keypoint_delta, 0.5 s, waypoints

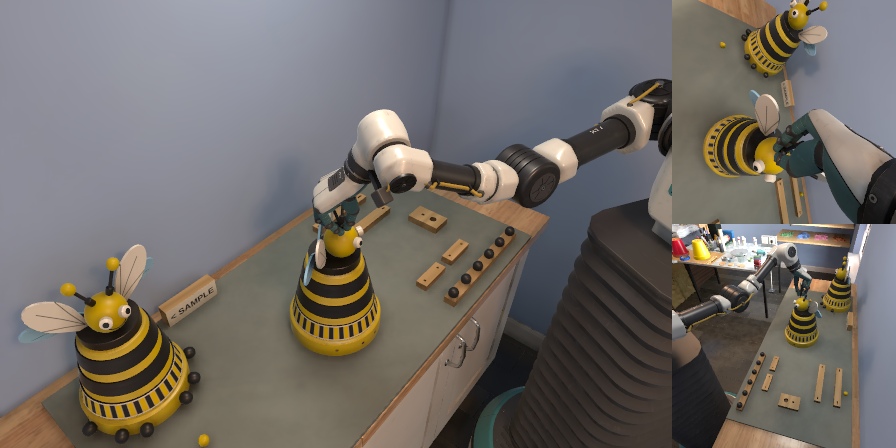R 6 612 743, 18 95 25, -98 19 -4, 1, tips 16 39 124, 24 51 125, 6 58 125, -11 43 56, -22 42 51. Base. Camera 928, -1 63 77, 100 1 0

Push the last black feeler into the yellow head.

R499502500498500501507499502t499515494i499497499m500489495r500500500l500500500 B500501500
